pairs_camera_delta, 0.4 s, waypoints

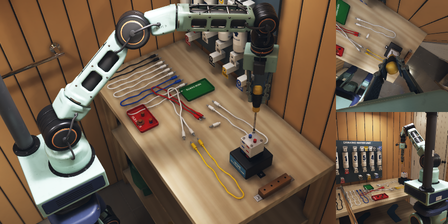R 283 -52 1259, 9 70 71, 96 13 -24, 28. Base. Camera 2037, -9 -71 -70

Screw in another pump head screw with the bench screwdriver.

position x=-1 y=+1 z=-2 rotation rx=-4.2 ry=-35.9 rz=-36.2 grip=-28 | base forward=+0 left=+0 turn_left=+0.0
